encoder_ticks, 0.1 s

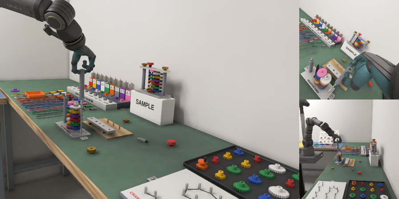R joints 28 16 -14 89 47 67 -62, 476 -181 217, -1 27 -96, 98 17 4, 5, tips 15 26 90, 15 49 92, 6 37 53. Torso joints 521. Base. Camera 124 -975 333, 61 76 -22, 78 -62 7
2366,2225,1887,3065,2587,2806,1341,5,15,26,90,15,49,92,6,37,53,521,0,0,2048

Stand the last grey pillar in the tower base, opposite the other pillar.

2368,2225,1887,3076,2590,2800,1331,0,15,30,89,16,44,90,6,37,53,521,0,0,2048
